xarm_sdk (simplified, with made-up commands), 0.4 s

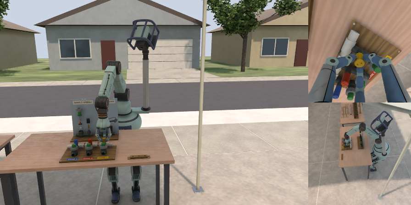R 512 -109 85, 0 -1 -100, 100 0 0, 19, tips 0 -18 146, 15 9 146, -14 10 147. Base. Camera 2027 85 685, -97 9 -23, 10 100 -1
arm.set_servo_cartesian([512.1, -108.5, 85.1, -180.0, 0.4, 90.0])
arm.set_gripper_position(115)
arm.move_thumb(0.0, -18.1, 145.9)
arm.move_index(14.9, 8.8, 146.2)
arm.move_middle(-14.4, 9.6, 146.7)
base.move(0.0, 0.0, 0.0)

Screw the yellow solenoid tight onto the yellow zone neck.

arm.set_servo_cartesian([511.5, -107.9, 85.0, -180.1, 0.4, 42.4])
arm.set_gripper_position(27)
arm.move_thumb(0.0, -7.8, 141.2)
arm.move_index(2.1, 1.4, 139.2)
arm.move_middle(-0.6, -0.7, 138.6)
base.move(-0.1, 0.1, 0.0)
